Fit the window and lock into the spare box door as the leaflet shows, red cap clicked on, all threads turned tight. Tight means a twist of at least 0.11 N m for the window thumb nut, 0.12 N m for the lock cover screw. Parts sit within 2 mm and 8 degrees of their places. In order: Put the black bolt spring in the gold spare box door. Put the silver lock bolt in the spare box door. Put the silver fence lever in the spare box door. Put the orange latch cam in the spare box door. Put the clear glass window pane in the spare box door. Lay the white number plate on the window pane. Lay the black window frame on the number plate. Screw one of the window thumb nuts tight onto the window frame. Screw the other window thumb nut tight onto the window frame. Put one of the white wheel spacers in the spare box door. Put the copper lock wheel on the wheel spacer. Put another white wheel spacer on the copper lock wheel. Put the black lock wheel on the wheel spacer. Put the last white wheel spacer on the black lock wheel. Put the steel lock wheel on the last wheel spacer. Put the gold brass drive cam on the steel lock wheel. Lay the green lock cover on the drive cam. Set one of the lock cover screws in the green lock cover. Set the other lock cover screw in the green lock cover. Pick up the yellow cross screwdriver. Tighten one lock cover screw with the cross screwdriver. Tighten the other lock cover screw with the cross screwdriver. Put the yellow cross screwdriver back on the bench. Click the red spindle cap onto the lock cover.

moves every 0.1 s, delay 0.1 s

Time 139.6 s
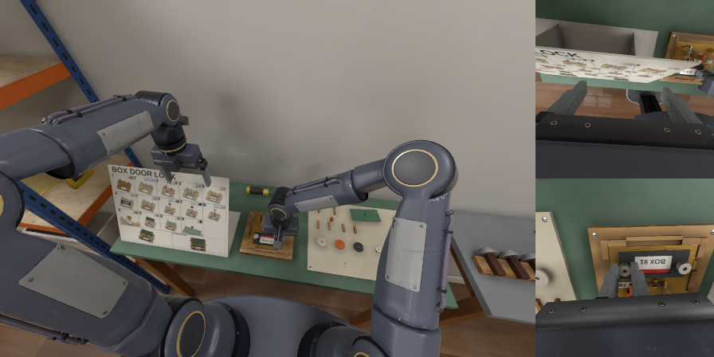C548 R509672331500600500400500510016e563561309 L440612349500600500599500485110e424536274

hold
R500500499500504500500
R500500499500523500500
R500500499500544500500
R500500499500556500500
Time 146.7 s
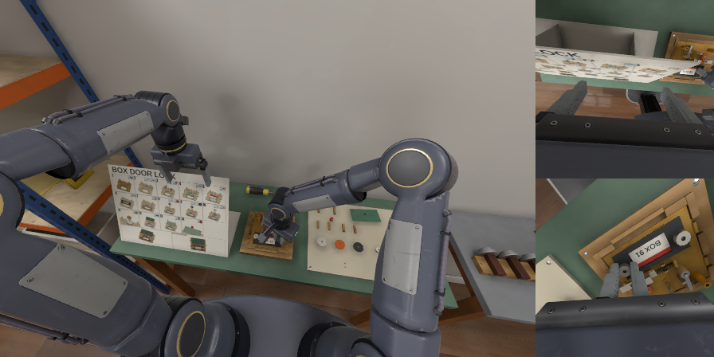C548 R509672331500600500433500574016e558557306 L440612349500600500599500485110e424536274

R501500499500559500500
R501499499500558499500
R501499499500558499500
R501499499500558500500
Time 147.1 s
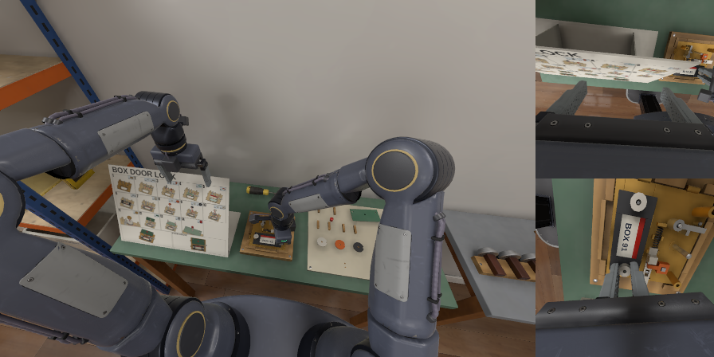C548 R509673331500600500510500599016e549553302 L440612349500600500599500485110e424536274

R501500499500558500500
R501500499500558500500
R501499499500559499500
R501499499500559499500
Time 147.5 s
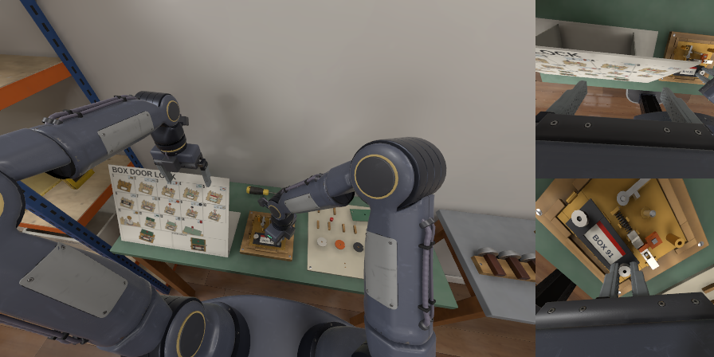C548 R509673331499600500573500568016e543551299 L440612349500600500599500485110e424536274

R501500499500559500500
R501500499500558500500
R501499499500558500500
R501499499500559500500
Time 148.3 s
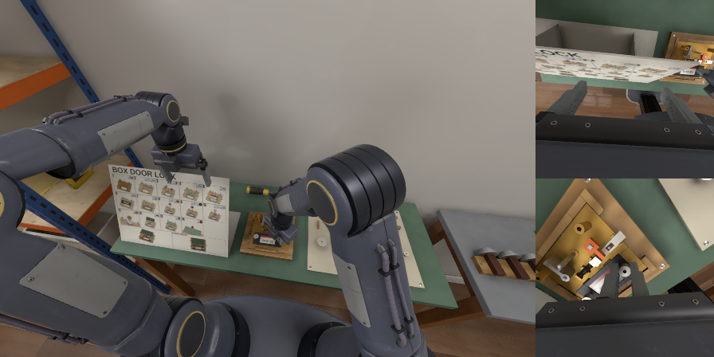C548 R509673331500600500552500414016e522549289 L440612349500600500599500485110e424536274

R501499499500555500500
R501499499500535499500
R501499499500514499500
hold
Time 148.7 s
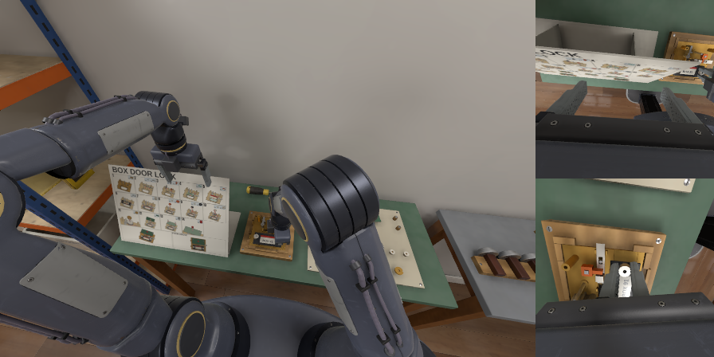C548 R509673331500600499502499400016e516550286 L440612349500600500599500485110e424536274

R501499499501500500500
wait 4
R502499499500500500500
hold
hold
R502499499500500500510
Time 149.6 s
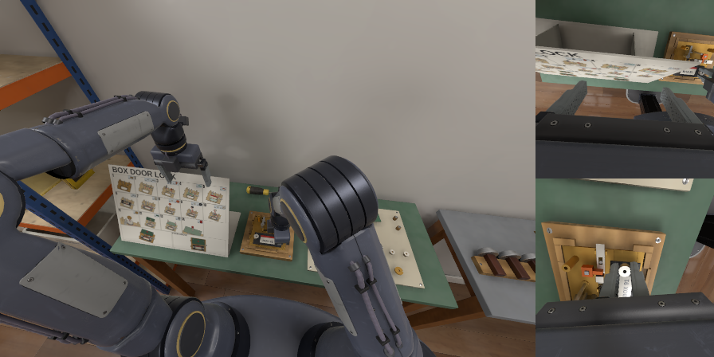C548 R510673331500600500502500400016e516550286 L441612349500600500599500485110e424536274

R502499499500500500509
hold
hold
hold
hold
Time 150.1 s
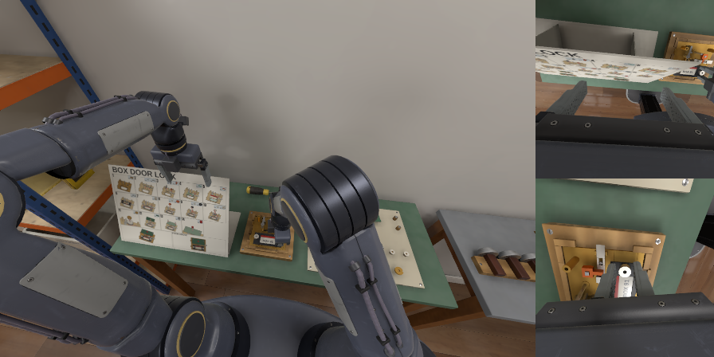C548 R510673331500600500502500400025e516550286 L440612349500600500599500485110e424536274

R500500499500487500500
R500500499500465500500
R501499499500449500500
R501499499500442500500
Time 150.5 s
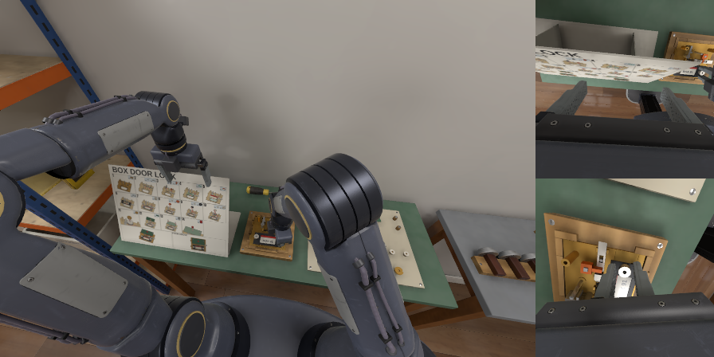C548 R510673331501600500523500403025e518550287 L440612349500600500599500485110e424536275

R501499499500442500500
R500499499500442501500
R500499499500442501500
R501500499500442500500
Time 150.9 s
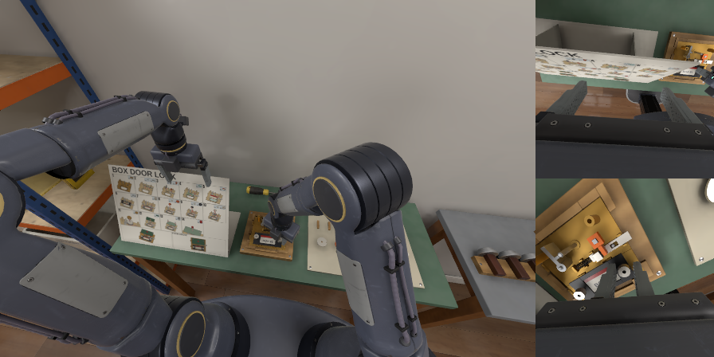C548 R510672331500600500592500461025e531548293 L440612349500600500599500485110e424536274

R501500499500442500500
R501499499500441500500
R501499499500441500500
R501500498500442500500
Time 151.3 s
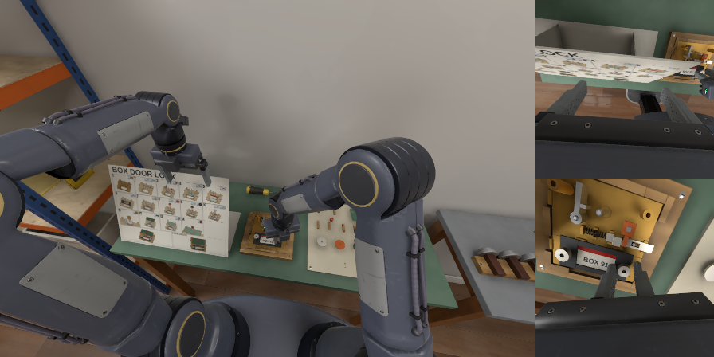C548 R510672331500600500591500541025e540550297 L440612349500600500599500485110e424536274

R500500499500442500500
R500499499500442500500
R501499499500441500500
R501500499500442500500
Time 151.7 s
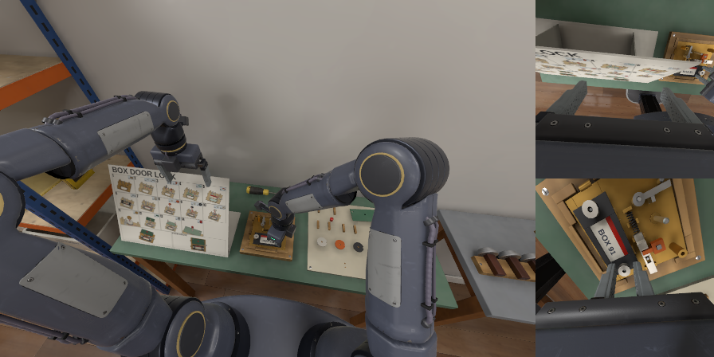C548 R510673331500600500540500592025e547552301 L440612349500600500599500485110e424536274

R501500499500441500500
R500500499500443500500
R500499499500442500500
R501499499500441500500
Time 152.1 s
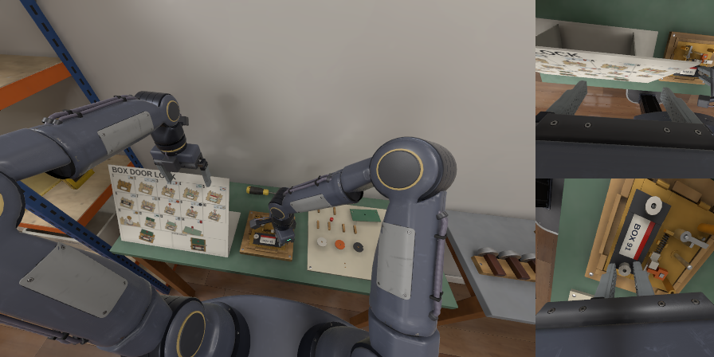C548 R510673331500600500451500587025e557557306 L440612349500600500599500485110e424536274

R501499499500441501500
R501500498500441501500
R500500498500454500500
R500500499500477500500
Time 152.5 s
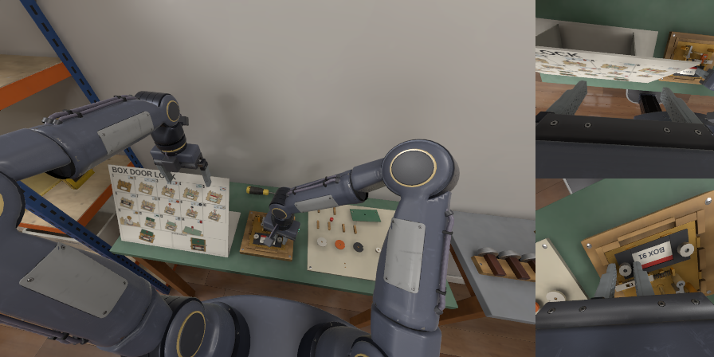C548 R510673331500600500402500522025e563561309 L440612349500600500599500485110e424536274

R500499500500494500500
hold
R501499499500500500475
hold
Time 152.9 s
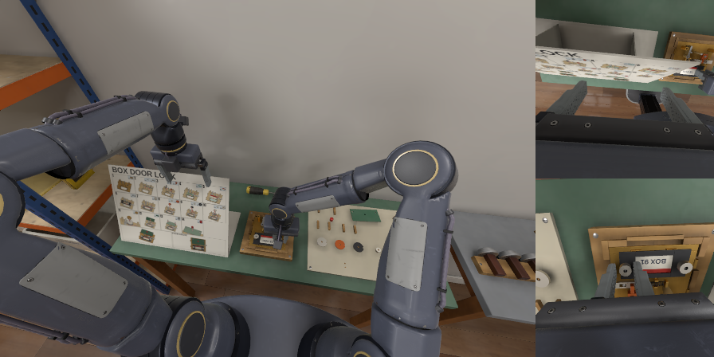C548 R510673331500600499401500511025e564562309 L440612349500600500599500485110e424536274

hold
hold
hold
R500500499
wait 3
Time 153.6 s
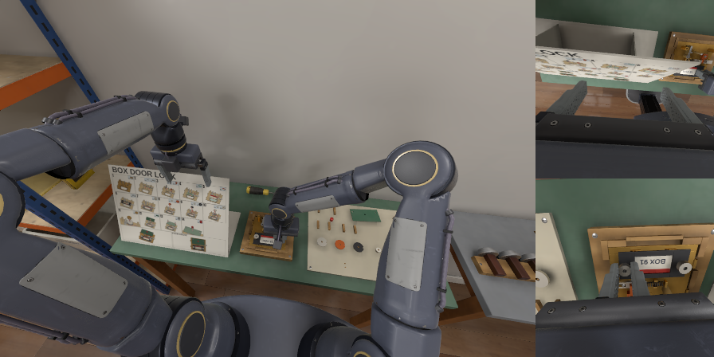C548 R510673331500600500401500511016e564562309 L440612349500600500599500485110e424536274

hold
R501500499500513500500
R501500499500535500500
R501500499500552500500
R501500498500557499500
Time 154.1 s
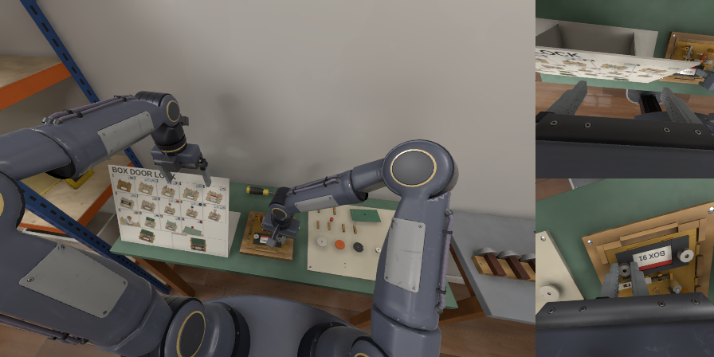C548 R510673331499600499413500550016e561559308 L440612349500600500599500485110e424536274

R501500498500559499500
R501500498500558499500
R501500499500558500500
R501500499500560500500
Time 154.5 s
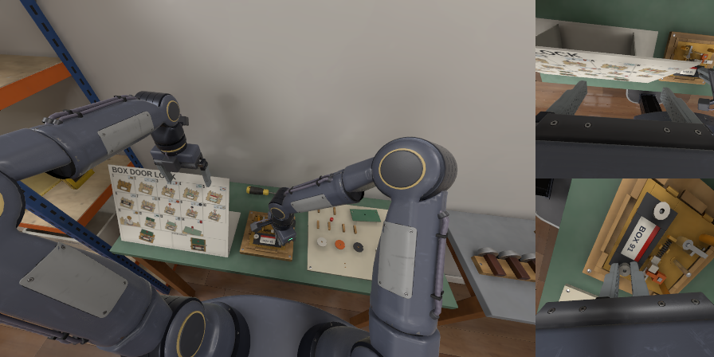C548 R510673331500600500478500598016e553554304 L440612349500600500599500485110e424536274

R501500499500559500500
R501500499500558499500
R501500499500559499500
R501500499500559500500
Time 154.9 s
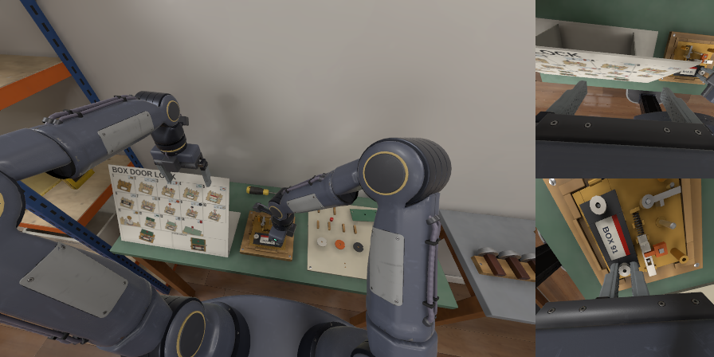C548 R510673331500600500558500582016e545551300 L440612349500600500599500485110e424536274

R501500499500559500500
R501500499500559500500
R501500500500557499500
R501500500500558499500
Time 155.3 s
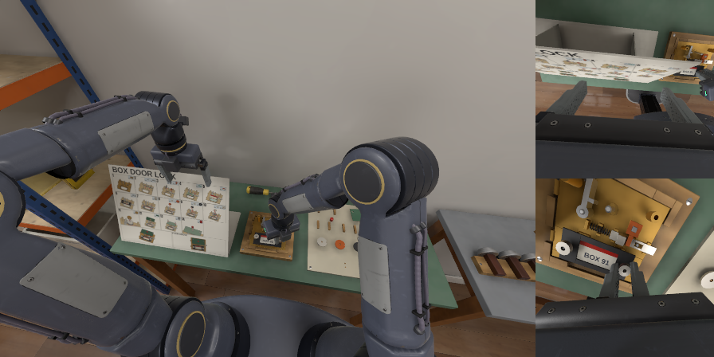C548 R510673331500600500599500512016e536549296 L440612349500600500599500485110e424536275

R502500500501558499500
R502500500501559499500
R502500500501559500500
R502500500500559500500
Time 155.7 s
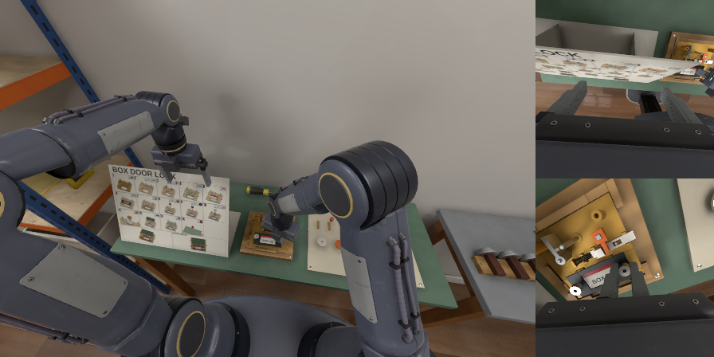C548 R510673331500600500575500434016e527549291 L440612349500600500599500485110e425536275

R502500499500558499500
R502500499500558499500
R502500499500546499500
R502499499500523499500
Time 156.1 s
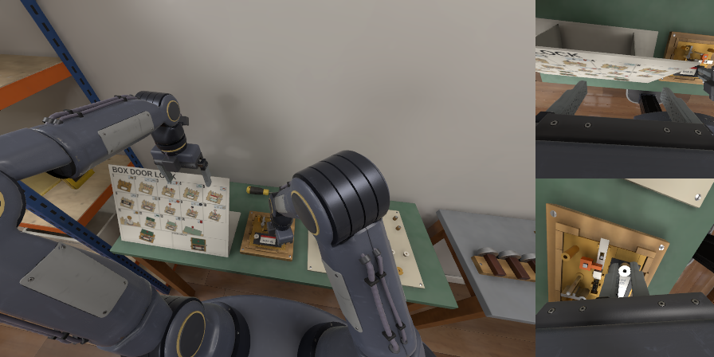C548 R510673331500600500508500400016e518550287 L441612349500600500599500485110e425536275

R502499499500507499500
hold
hold
R501499499500500500500
hold
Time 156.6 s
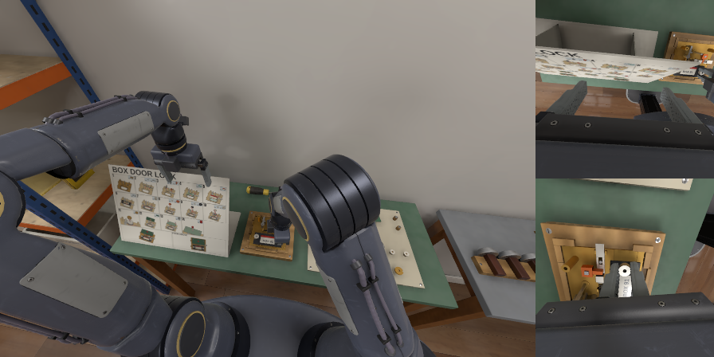C548 R510673331500600500501500400016e517550286 L441612349500600500599500485110e425536275

hold
hold
R501499499500500500500
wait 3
R501499499500500500510
R501499499500500500509
hold
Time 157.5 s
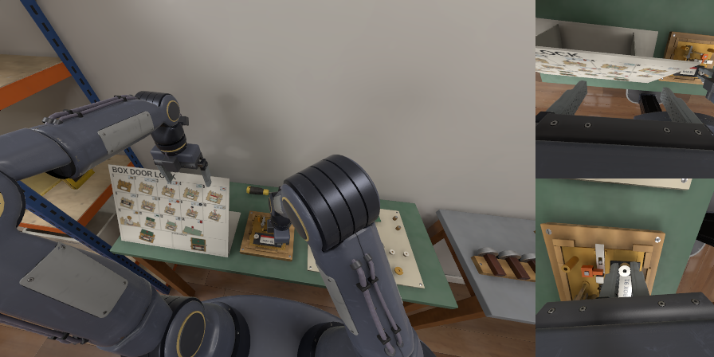C548 R509673331500600500500500400016e517550286 L440612349500600500599500485110e424536274

hold
hold
hold
R500500499500494500500
R501500499500473500500
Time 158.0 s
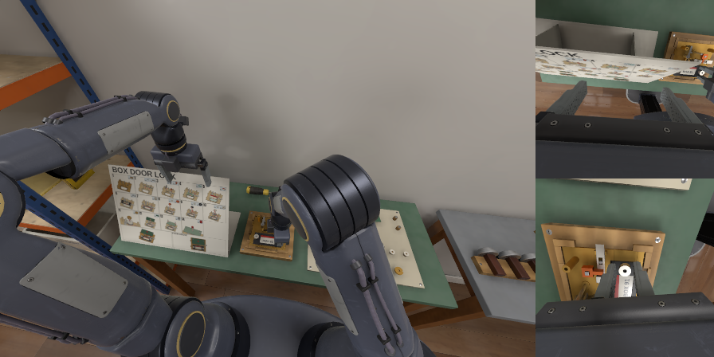C548 R509673331500600500501500400025e517550286 L440612349500600500599500485110e424536274

R502500499500453500500
R502499499500442500500
R501499499500442500500
R501499499500442501500
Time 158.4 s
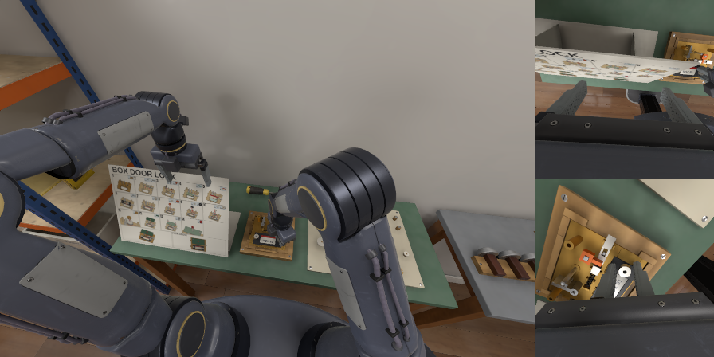C548 R510673331501600500553499415025e523549289 L440612349500600500599500485110e424536274

R501500499500441501500
R501500499500440500500
R501499499500441500500
R500499499500442500500
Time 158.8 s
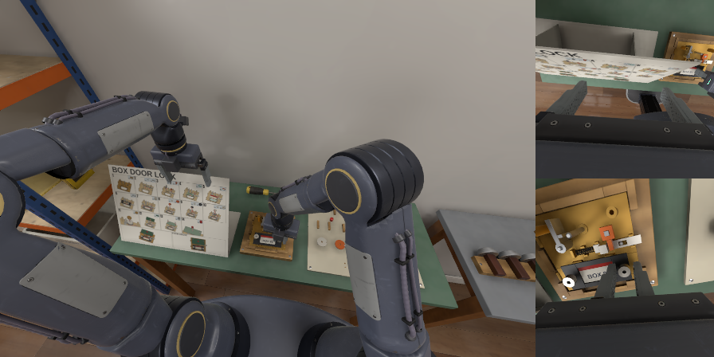C548 R510673331500600500600500493025e535549295 L440612349500600500599500485110e424536274

R501499499500442501500
R501500498500442500500
R501500499500442500500
R500500499500442500500
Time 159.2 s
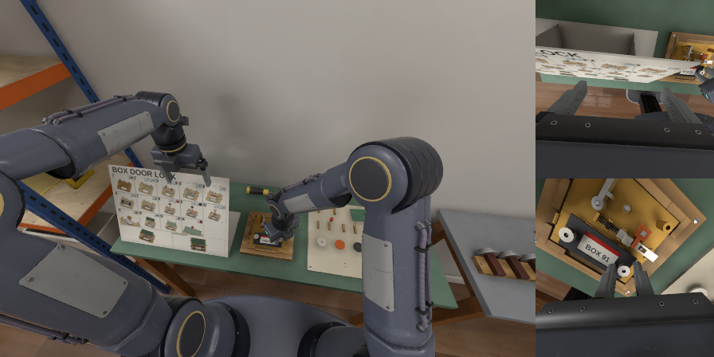C548 R510673331500600500572500569025e544551299 L440612349500600500599500485110e424536274

R500499499500442500500
R501499499500441500500
R501499498500441500500
R501500499500442501500
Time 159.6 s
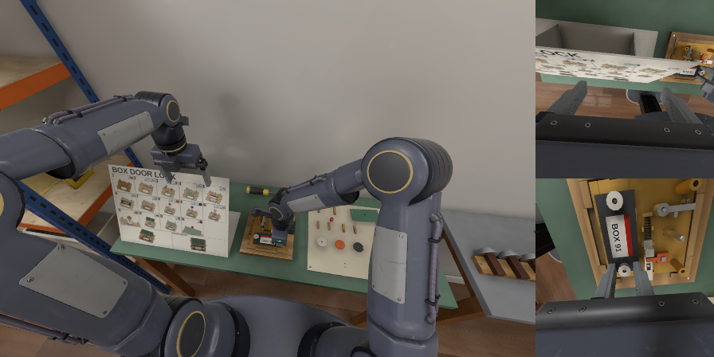C548 R510673331500600500498500600025e552554303 L440612349500600500599500485110e424536274

R500500499500441501500
R500500499500441500500
R500499499500441500500
R501499499500442500500
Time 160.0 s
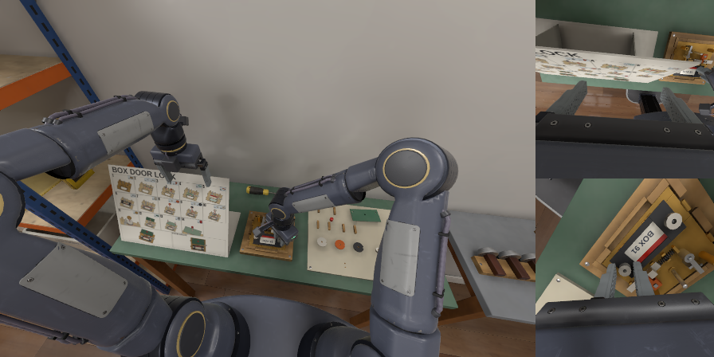C548 R509673331500600500424500565025e560559307 L440612349500600500599500485110e424536274

R501500499500447500500
R501500499500466500500
hold
hold
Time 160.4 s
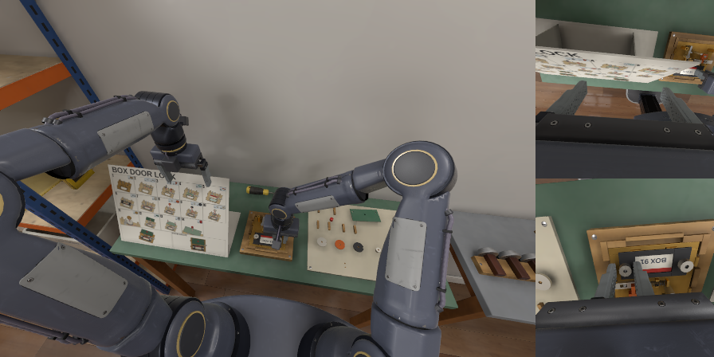C548 R510673331500600500401500511025e564562309 L440612349500600500599500485110e424536274

R500499498500500500475
hold
hold
hold
hold
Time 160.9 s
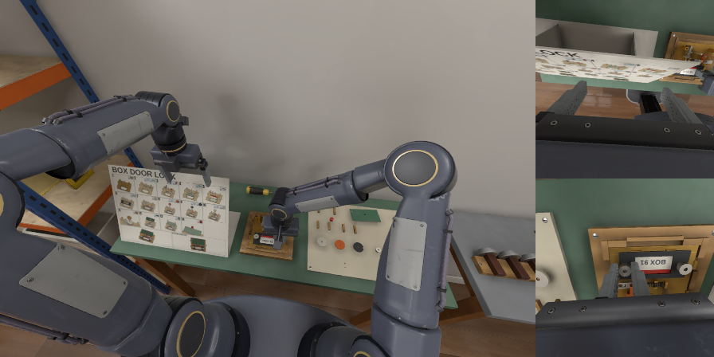C548 R509673331500600500401500510017e564562309 L440612349500600500599500485110e424536274

hold
R501500499500506500500
R501500499500526500500
R501500499500546500500
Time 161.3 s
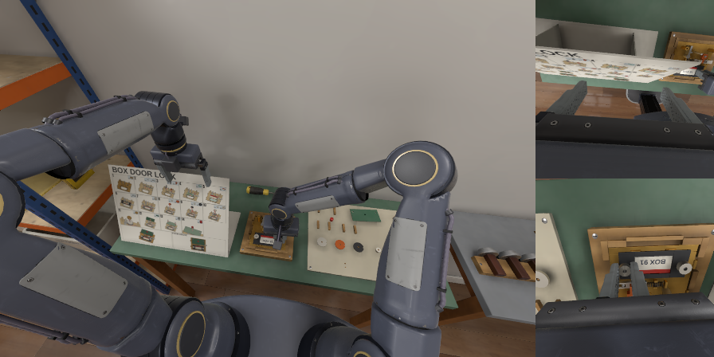C548 R509673331500600499401500516016e563561309 L440612349500600500599500485110e424536274

R501500499500557500500
R501500499500559500500
R501500499500559499500
R501500499500558499500
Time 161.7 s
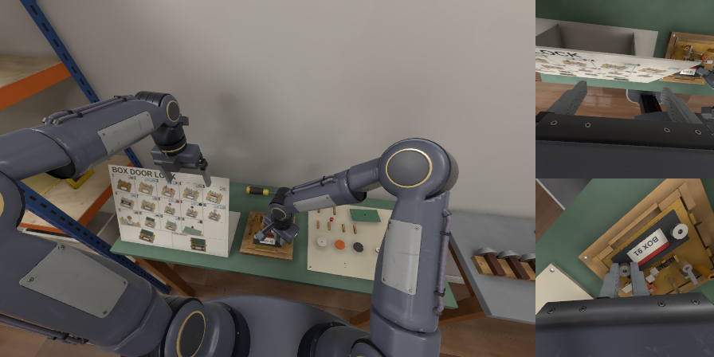C548 R509673331499600500442500582016e556556306 L440612349500600500599500485110e424536274

R501500499500559499500
R501500499500559500500
R501500499500560500500
R501500499500558499500
